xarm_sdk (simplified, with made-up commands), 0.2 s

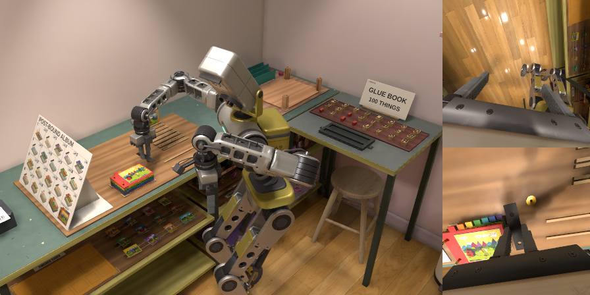R 410 -286 85, -1 0 -100, -83 -56 1, 22. L 272 378 329, 0 0 -100, 0 -100 0, 110. Base. Camera 483 1423 1185, -20 -82 -54, -97 25 -1
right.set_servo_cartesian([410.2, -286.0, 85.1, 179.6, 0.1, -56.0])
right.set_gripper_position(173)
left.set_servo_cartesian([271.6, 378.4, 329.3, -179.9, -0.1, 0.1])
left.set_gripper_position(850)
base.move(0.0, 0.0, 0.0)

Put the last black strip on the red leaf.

right.set_servo_cartesian([447.7, -249.6, 90.3, 179.9, -0.1, -57.0])
right.set_gripper_position(127)
left.set_servo_cartesian([271.6, 378.5, 329.1, -180.0, -0.1, 0.1])
